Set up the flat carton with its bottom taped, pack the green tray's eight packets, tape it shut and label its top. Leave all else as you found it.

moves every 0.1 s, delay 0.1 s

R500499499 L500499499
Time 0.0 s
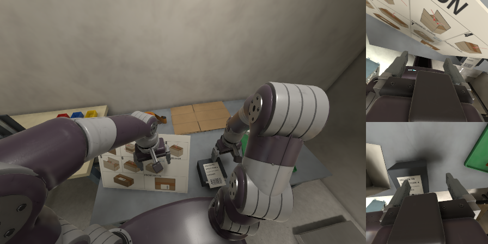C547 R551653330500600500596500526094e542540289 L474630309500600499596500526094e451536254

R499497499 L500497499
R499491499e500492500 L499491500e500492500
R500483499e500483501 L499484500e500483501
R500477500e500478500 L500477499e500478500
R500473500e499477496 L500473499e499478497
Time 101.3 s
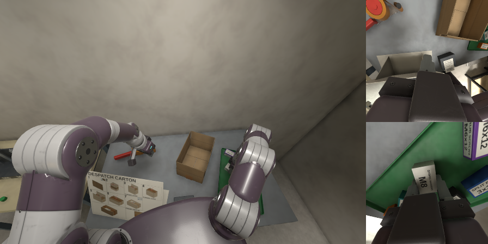C547 R588738350500600500567501574044e577614332 L461659337518597516592489462000e448553278

hold
R500499499500500499497
R499499499500500499497
R499498499500500500497
R499493499500500500497
R500485500501500500497
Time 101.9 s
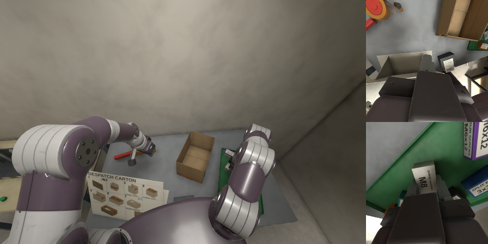C547 R588737350500600499567501574044e576613332 L461659337518597516592489462000e448553278

R500472499501500500497
R499458499500500500497
R495442501500501500497
R490430504500502500497
R482427508499501501497
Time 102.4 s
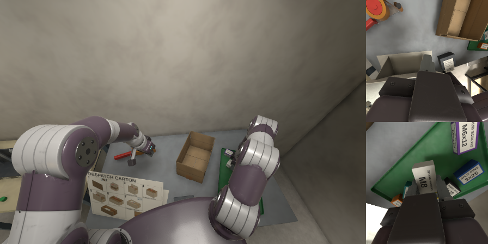C547 R588720350500600501567499574044e574597329 L460659337518597516592489462000e448553278

R473430512499498501497
R463436516499495501497
R456442520500492500497
R448449524500490500497
R442457526499489501497
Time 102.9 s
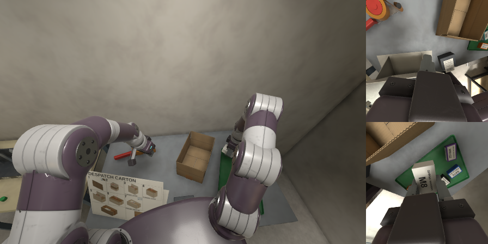C547 R572685358501600500563499578044e558568323 L461659337518597516592489462000e448553278

R438467529499488501497
R435477531500487501497
R433492531500487501497
R434508529500489501497
R446531524500493501500
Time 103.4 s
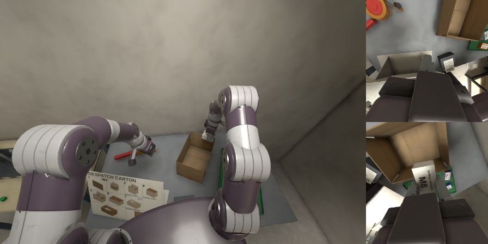C547 R537671376501600499542500591044e535567328 L461659337518597516592489462000e448553278

R462547517
R480535508
R493513501
hold
R500498498
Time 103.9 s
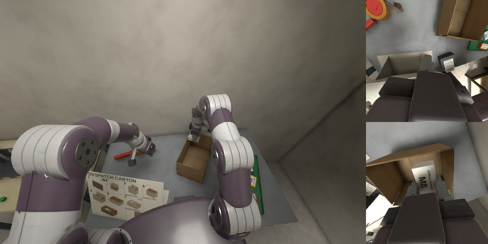C547 R523686382501600499538500592044e529578334 L461659337518597516592489462000e448553277

R500502499
R499521502
R498541504500499500500
R499551503
R500553500
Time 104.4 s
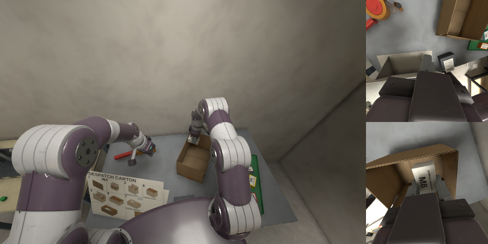C547 R523695383500600499538501593044e528585338 L461659337518597516592489462000e448553278

R500552498
R500552498
R499553498
R499551499
R500540499
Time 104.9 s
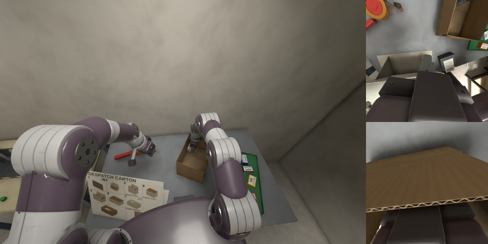C547 R523724383500600499538501593044e527610344 L461659337518597516592489462000e448553278

R500526499
R500513499
R500505499501500500515
hold
R500501499
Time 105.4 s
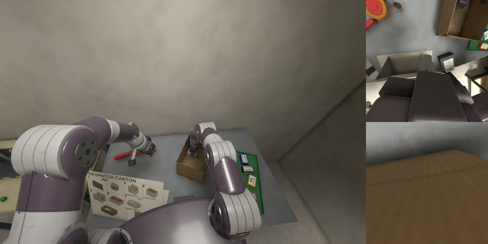C547 R523737384500600500538500593055e527623344 L461659337518597516592489462000e448553278

hold
R500497499
R500484498
R499469498
R499457499
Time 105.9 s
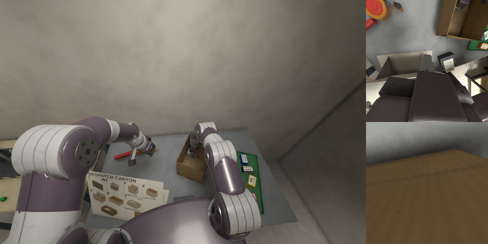C547 R523733383500600500538500593059e527616344 L461659337518597516592489462000e448553278

R500451499
R500447500
R500447499
R500447499
R500448499
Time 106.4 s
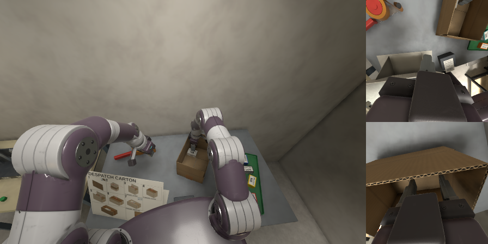C547 R523710383500600501538499593059e528597341 L461659337518597516592489462000e448553278

R500454499
R502461496500501500500
R517466483501504500500
R535471468502508501503
R547482458503511501500
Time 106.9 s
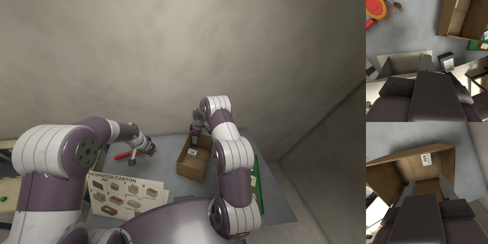C547 R526687381500600502540498592059e531577333 L461659337518597516592489462000e449553278

R551494453502513500500
R552503452501515499500
R552509453501517499500
R551514453501519499500
R551517452501520498503
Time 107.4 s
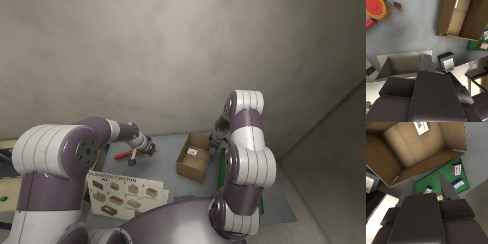C547 R555685355500600507565495576062e550565320 L461659337518597516592489462000e448553278

R550521453501521498500
R549526454501521498500
R546533456501521498500
R542540460500521499500
R535549467496517503500
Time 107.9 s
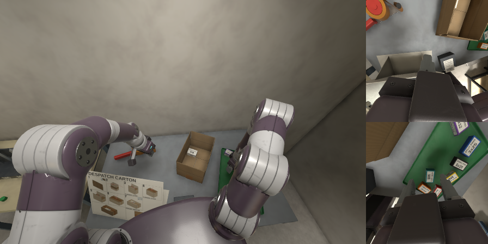C547 R577698333505600508587492549065e567572317 L461659337518597516592489462000e448554279

R524553474493512505500
R511536484495506504500
R503512494498502501500
R499500498500501500500
hold
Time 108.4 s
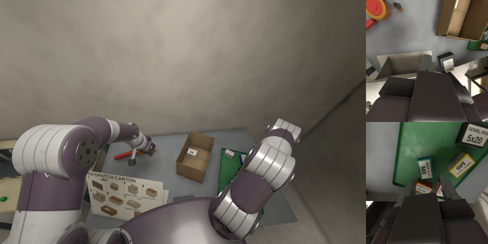C547 R588717322500600500595500533065e581591316 L460659337518597516592489462000e447553278

hold
hold
R500500500
R500500500
hold
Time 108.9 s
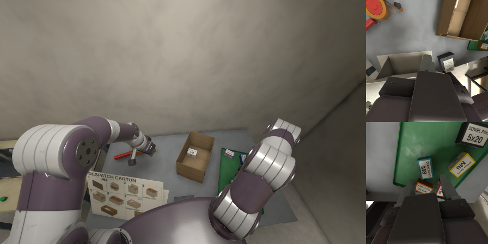C547 R588717323500600500595500532065e581591316 L461659337518597516592489462000e448553278

hold
hold
hold
R499517496500501500500
R499534493500502500500e512533508
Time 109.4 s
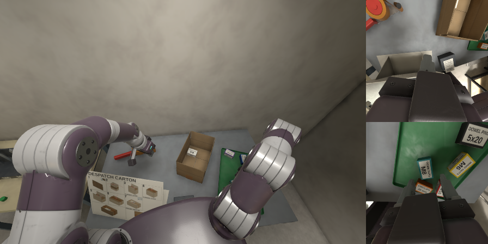C547 R588718323500600500595500532065e582591316 L461659337518597516592489462000e448554279

R500539495
R500536498
R499526499
R498515499501500499497
R499506499
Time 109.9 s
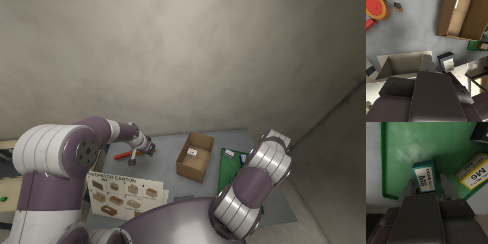C547 R588737321500600500595500530065e585609319 L460659337518597516592489462000e447554278

R499501498500500500497
R500499499
R500499500500500500497
hold
R499499499500500500497
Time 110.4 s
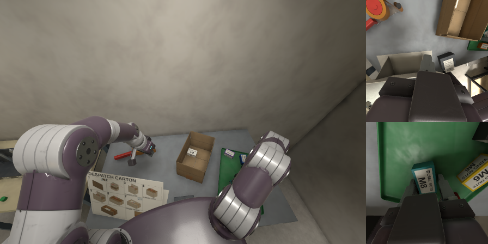C547 R588738321500600500595500530056e585611319 L460659337518597516592489462000e448554279

hold
R500499499500500500497
R500499499
R500499499500500500497
hold
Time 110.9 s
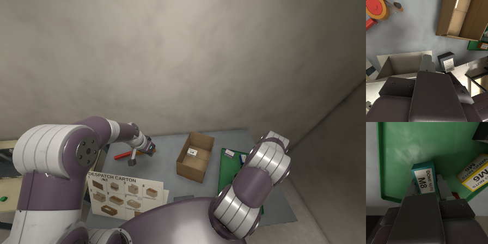C547 R588738321500600499595501530047e586611320 L461659337518597516592489462000e448554279

R499499499501500499497
hold
R499499499500500500497
hold
R499499499500500500497
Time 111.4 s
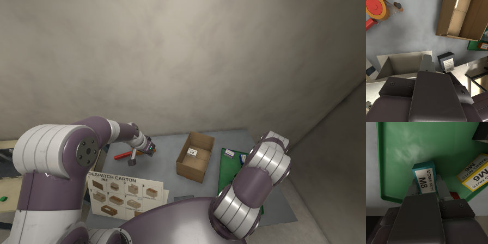C547 R588738321500600500595500530044e586611319 L460659337518597516592489462000e448554279

R499499499500500500497
R499499499500500500497
R500499499500500500497e496500496
R500499499500500500497e490501489 Le500501498
Re488501488 Le500499499
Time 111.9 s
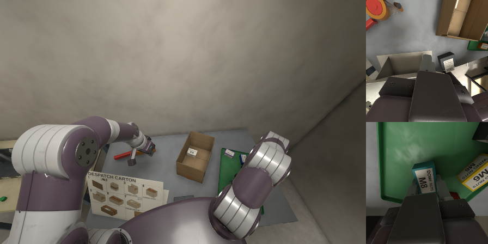C547 R588737321500600500595500530044e584610317 L460658337518597516592489462000e448553278

hold
hold
R499499499500500500497
R499499499500500500497
R499499499500500500497
R499499499500500500497
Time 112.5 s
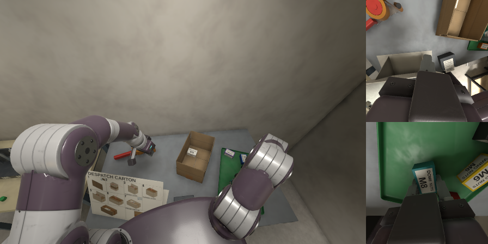C547 R588737321500600500595500530044e582611316 L461658337518597516592489462000e448553278

R499495499500500500497
R499489499500500500497
R500477500500500500497
R500464500500500500497
R497449501502500499497
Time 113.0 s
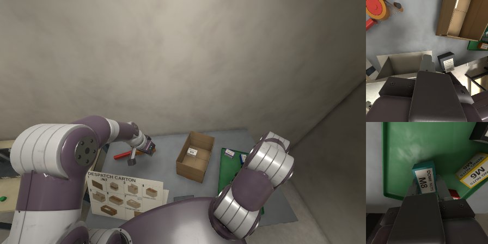C547 R588732321500600500595500530044e581606315 L460658337518597516592489462000e448553278

R493435504506500497497
R483430509506497498497e465437477
R471433513502492502497
R462442517499487503500
R458454520497484503497
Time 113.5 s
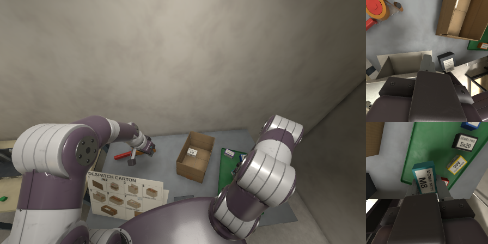C547 R581701326503600506594496535044e569576309 L461659337518597516592489462000e448553279

R453462523497481502497
R445466525497478502497
R437471527497476502500
R433478528497475502500
R432485529497476502500
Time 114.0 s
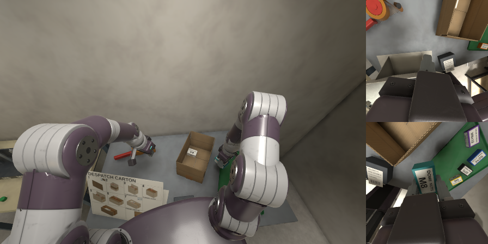C547 R554681338499600500575501567044e548559311 L461659337518597516592489462000e448553279

R432493531497478502500
R433504531499480501500
R438519529503483500500
R449525523505487500500
R471516512504493501500
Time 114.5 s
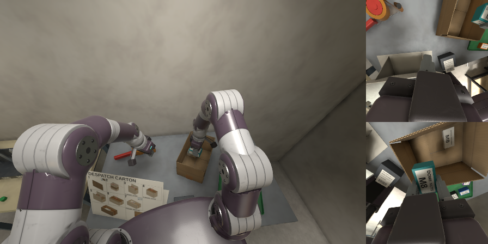C547 R520681354501600496544503590044e527565320 L461659337518597516592489462000e448553278

hold
R499499499
hold
R499500500500500500497
R496504501500499500497
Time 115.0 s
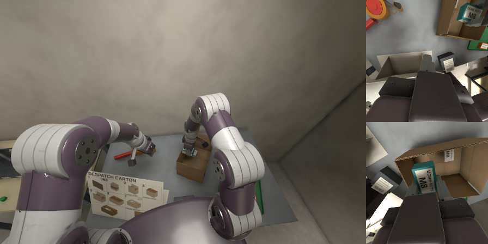C547 R512686358500600500538500592044e522569323 L461659337518597516592489462000e448553279

R494511501500499500497
R496524500501500500497
R499537499501500500497
R500546499500500500497
R501550499500500501497
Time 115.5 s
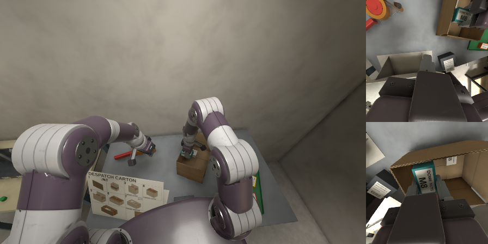C547 R511696359500600500537500593044e520578327 L461659337518597516592489462000e448553278

R501551499501500501497
R501551499501500500497
R500551498501500500497
R500548498501500500497
R500536499501500500497
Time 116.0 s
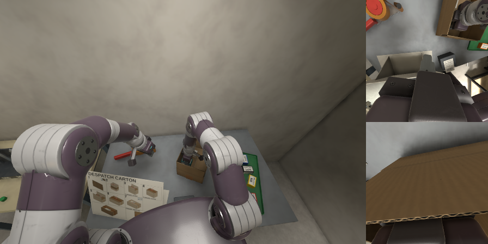C547 R511725358500600499537501593044e517602336 L461659337518597516592489462000e448553278

R500522499501500500497
R500510499
R500504499500500500515
hold
hold
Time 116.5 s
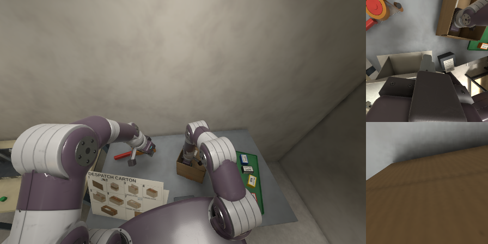C547 R511737358500600500537500593058e516614337 L461659337518597516592489462000e448553278

hold
R500495499
R500482499
R500468499
R500457499
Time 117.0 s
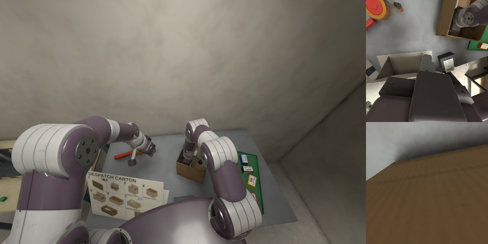C547 R511732358500600500537500593059e517611337 L461659337518597516592489462000e448553278

R500450499500500500500
R500448499
R500448499
R500448499
R500450499
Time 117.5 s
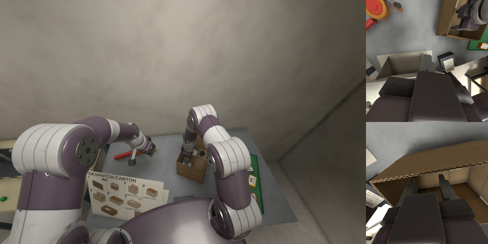C547 R511706358500600501538499593059e518587331 L461659337518597516592489462000e448553278

R500457499
R507463500499503500500
R529468502499511500500
R551474504499520500503
R564485506500525500500
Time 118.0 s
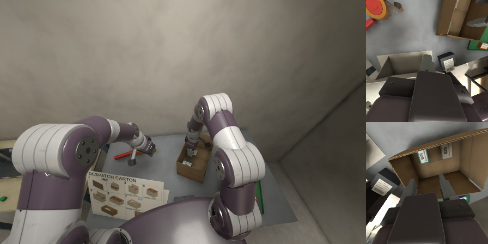C547 R522684359500600500552500586063e529568323 L461659337518597516592489462000e449553279

R569495506500527500500
R570502505499527499500
R570505505499526499500
R569509506500526499500
R569512506500525498503
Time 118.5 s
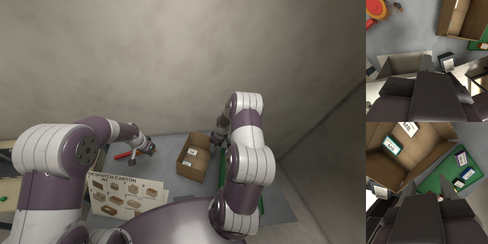C547 R555684362499600499583501555062e546568324 L461659337518597516592489462000e448553278

R569514505500524498500
R568517505501523499500
R566521505501521499500
R564526504500519499500
R561532504500518498500
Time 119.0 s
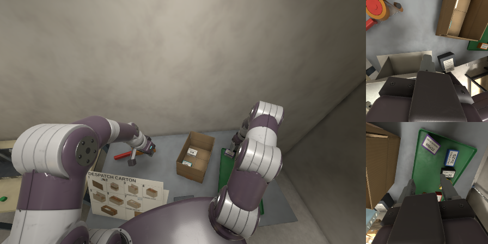C547 R591694365499600500599501516065e568581327 L461659337518597516592489462000e448553278

R555539504500517498500
R544549503501514499500
R530550502501510499500
R514531500501505498500
hold
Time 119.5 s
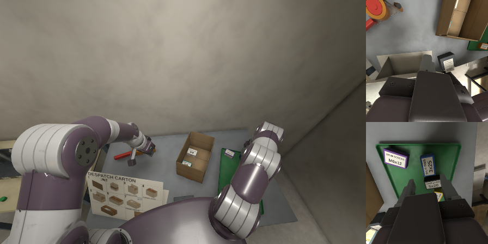C547 R614717367499600499600501491065e584608329 L460659337518597516592489462000e447553278

hold
hold
R500500499
hold
R501511499
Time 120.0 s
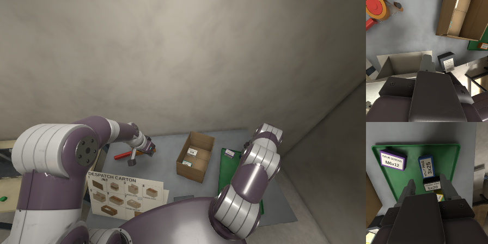C547 R615718367500600500600500491065e585611329 L461659337518597516592489462000e448553279

R500527499500501500500
R500536499
R499538499
R499530499
R499520499501500500497
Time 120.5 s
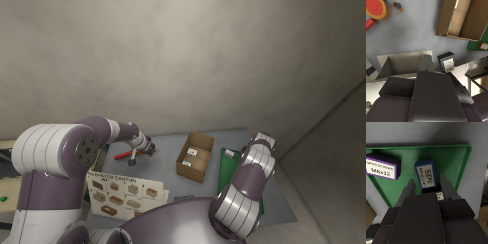C547 R615734367500600499600500490065e585625329 L460659337518597516592489462000e448553278

R499509498
R500502498501500499497
R500499499500500499497
R499499500500500500497
R499499499500500500497
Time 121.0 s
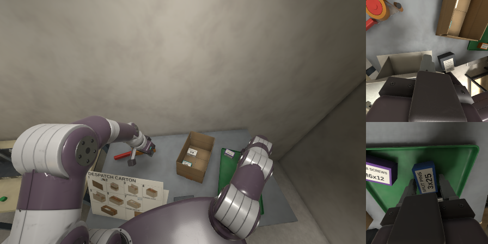C547 R615738367500600500600500490058e584631328 L460659337518597516592489462000e448553278

R500498499500500500497
R500498499500500500497
R499498499500500500497
R499499499500500500497
R499499499501500500497
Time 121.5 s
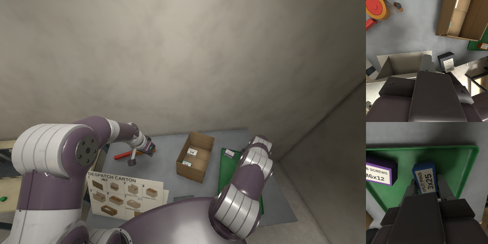C547 R615738367500600499600500490050e584632328 L460659337518597516592489462000e448553278

R499499499501500500497
R499498499500500500497
R500498499500500500497
R500498499500500500497
R499499499500500500497
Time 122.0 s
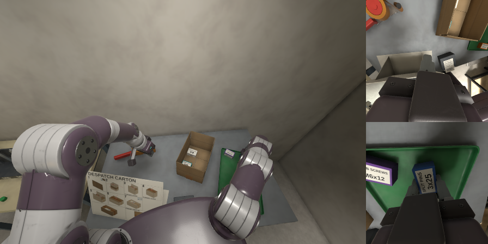C547 R615738367500600500600500490044e584632328 L460659337518597516592489462000e448553278

R499499499
R499499498500500500497
R499499498500500500497
R499499499500500500497
R499499499500500500497
R499495499500500500497
R499489499500500500497
R500475500500500500497
R499462499500500500497
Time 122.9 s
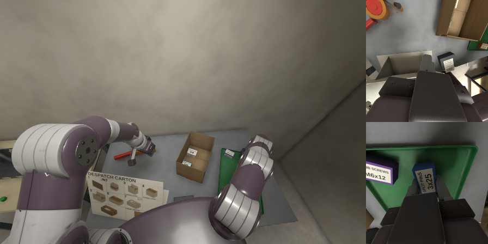C547 R615736367500600500600500490044e584629329 L460659337518597516592489462000e448553278

R491447498500497500497
R478436497500492500497
R463435496500488500497
R451441494499486501497
R442449493499483501497
